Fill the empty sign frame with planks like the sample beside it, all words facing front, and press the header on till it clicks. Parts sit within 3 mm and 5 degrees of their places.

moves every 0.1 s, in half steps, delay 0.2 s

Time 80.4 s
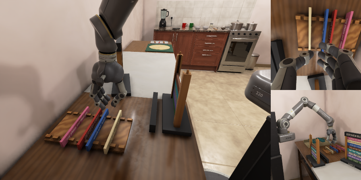C530 R468582364493600501401493516012t500481676i530517678m500516678r470516678e532456308

R478542494
R496526500
R500508500500500500500
hold
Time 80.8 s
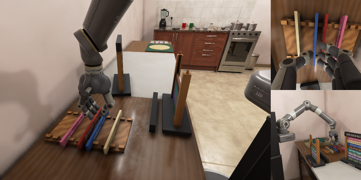C530 R461591361493600501401493516012t500481676i530517678m500516678r470516678e527463308

R500498502
hold
hold
hold
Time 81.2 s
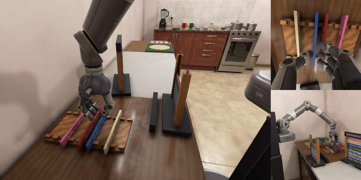C530 R461590362494600501401493516012t500481676i530517678m500516678r470516678e527464309

R500498500
hold
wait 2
R500518500
R500538500
